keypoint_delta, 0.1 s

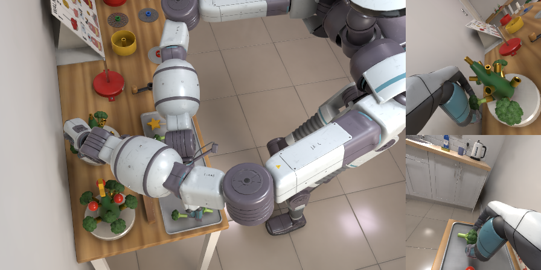R 86 1244 497, 24 97 0, -2 0 -100, 23, tips 22 27 153, 22 86 155, 9 54 84. L -325 1179 676, -29 96 2, 59 20 -78, 24, tips 21 -26 153, 22 -85 154, 9 -56 79. Base. Camera 1279, 7 85 53, 100 -8 0

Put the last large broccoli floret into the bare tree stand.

R499493502500500484497500513t500508499i501492498m500500496 L504505504491497511508503488t501493499i501506499m500501501 B500500500
